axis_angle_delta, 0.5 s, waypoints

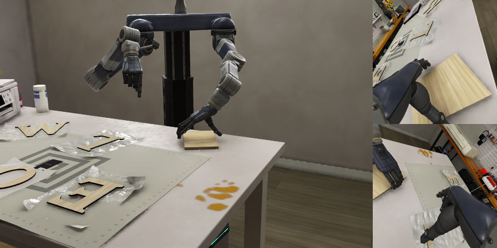R 531 -264 192, 0 0 -100, 100 0 0, 72, tips 15 -12 123, 16 105 124, 6 43 74, -10 40 66, -22 39 60. L 623 -40 16, 0 0 -100, 14 99 0, 96, tips 15 33 110, 21 -126 110, 4 -127 112, -13 -127 108, -29 -121 88. Camera 2027 -352 499, -94 17 -29, 19 98 -2

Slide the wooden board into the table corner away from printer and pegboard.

right position: 0.0 0.0 0.0; rotation: -0.65 -0.75 -0.12 0.1; gripper: 7.2; thumb: 0.0 0.0 0.0; index: 0.1 0.0 0.0; middle: 0.0 -0.1 0.0; ring: 0.0 0.0 0.0; little: 0.0 0.0 0.0
left position: 0.0 0.0 -1.0; rotation: 0.59 -0.79 0.15 0.2; thumb: 0.0 -0.1 0.1; index: 0.0 0.1 0.1; middle: 0.0 0.2 0.2; ring: 0.0 0.2 0.2; little: 0.0 0.1 0.2
